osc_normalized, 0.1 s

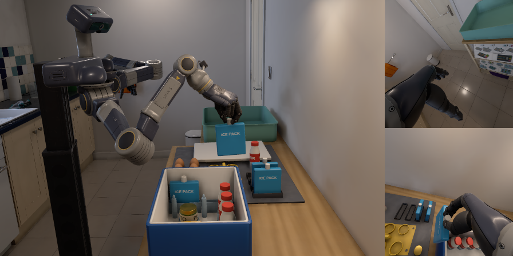R 527 -353 327, 19 22 -96, 87 -48 6, 9, tips 14 34 124, 24 56 126, 6 60 125, -10 42 56, -22 42 51. L 162 628 273, 0 0 -100, -71 -71 0, 96, tips 15 12 123, 21 -106 124, 4 -106 125, -13 -107 122, -28 -104 102. Base. Camera 236 -1447 612, 14 95 -27, 99 -16 -4

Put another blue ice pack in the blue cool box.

[-0.113, -0.090, 0.014, 0.003, -0.010, -0.006, 1.00, 0.000, 0.000, 0.000, 0.000, 0.000, 0.000, -0.003, -0.005, -0.010, 0.000, 0.000, 0.000, 0.000, 0.000, 0.000, 0.000, 0.000, 0.000, 0.000, 0.000, 0.000, -1.00, 0.000, 0.000, 0.000, 0.000, 0.000, 0.000, 0.000, 0.000, 0.000, 0.000, 0.000, 0.000, 0.000, 0.000, 0.000, 0.000, 0.000, 0.000]
